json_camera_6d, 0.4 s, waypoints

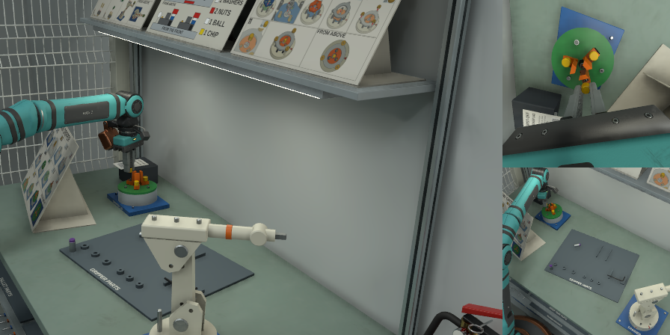R -423 1 1990, -5 94 32, -42 28 -87, 15. Base. Camera 797, 4 -94 -33
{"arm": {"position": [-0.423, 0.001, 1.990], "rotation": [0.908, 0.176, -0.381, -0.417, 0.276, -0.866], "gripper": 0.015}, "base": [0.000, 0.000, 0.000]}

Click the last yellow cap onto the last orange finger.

{"arm": {"position": [-0.423, 0.008, 1.993], "rotation": [0.909, 0.177, -0.377, -0.413, 0.282, -0.866], "gripper": 0.000}, "base": [0.000, 0.000, 0.000]}
